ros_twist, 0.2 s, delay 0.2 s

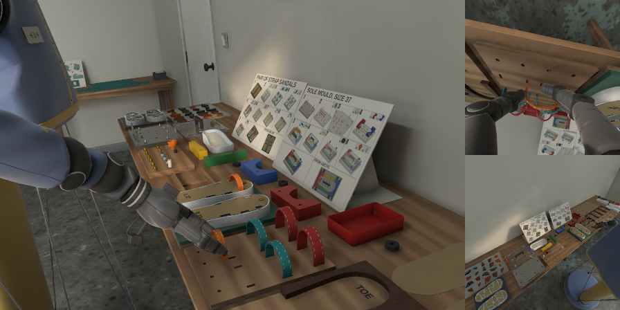R 549 -393 42, 66 17 -73, -36 93 -11, 45, tips 0 -43 176, 15 6 176, -15 42 178. Base. Camera 588 -1138 474, 3 95 -32, 99 -6 -9

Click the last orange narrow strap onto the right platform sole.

twist: {linear: {x: -0.002, y: 0.000, z: 0.001}, angular: {x: 0.00, y: 0.00, z: 0.00}}
gripper: {position: 0.030}
thumb: {thumb_x: 0.000, thumb_y: 0.000, thumb_z: 0.000}
index: {index_x: 0.000, index_y: 0.000, index_z: 0.000}
middle: {middle_x: 0.000, middle_y: 0.000, middle_z: 0.000}
cmd_vel: {linear: {x: 0.000, y: 0.000}, angular: {z: 0.00}}
